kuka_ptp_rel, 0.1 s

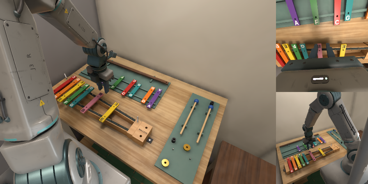R joints -50 26 -25 124 19 35 11, 417 194 903, -1 0 -100, 1 -100 0, 28. Torso joints 516. Camera 67 -213 1436, 58 36 -73, 53 -85 1

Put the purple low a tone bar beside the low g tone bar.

PTP_REL {A1 3.66, A2 0.52, A3 -0.31, A4 -0.81, A5 0.35, A6 0.45, A7 -4.06}
